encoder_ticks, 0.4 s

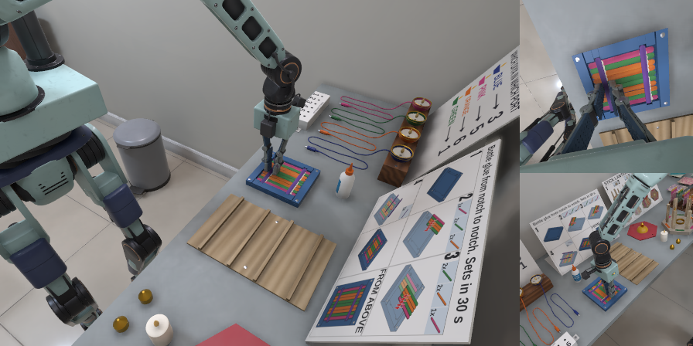R joints -31 60 23 85 -31 41 -30, 421 401 34, 0 0 -100, 99 13 0, 13. Torso joints 430. Base. Camera 762 -125 606, -42 58 -69, 79 61 3
1698,2728,2306,3020,1697,2517,1703,13,430,0,0,2048

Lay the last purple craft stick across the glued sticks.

1702,2727,2310,3010,1700,2530,1695,14,430,0,0,2048
